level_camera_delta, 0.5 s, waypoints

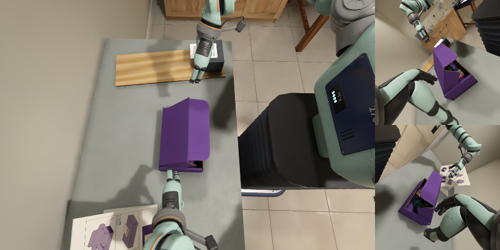R 35 492 349, -14 98 11, -31 6 -95, 43, tips 13 13 104, 17 68 105, 4 69 105. L -30 520 -4, -2 100 1, 11 1 -99, 81, tips 12 11 103, 18 -90 104, 3 -90 105. Base. Camera 1533, 0 94 33, 100 0 0

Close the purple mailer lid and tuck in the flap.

R487489430500564481503t500497500i500501500m500500501 L401530523499510498500t500500500i500500500m500500500
